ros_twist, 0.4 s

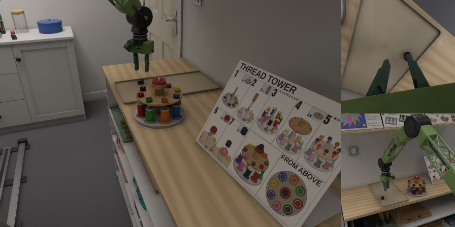R 898 211 907, 0 0 -100, -69 73 0, 42. Base. Camera 535 -995 1369, 34 81 -48, 92 -39 0

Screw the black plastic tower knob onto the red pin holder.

twist: {linear: {x: 0.008, y: 0.091, z: -0.082}, angular: {x: 0.00, y: 0.00, z: 0.25}}
gripper: {position: 0.042}
cmd_vel: {linear: {x: 0.000, y: 0.000}, angular: {z: 0.000}}
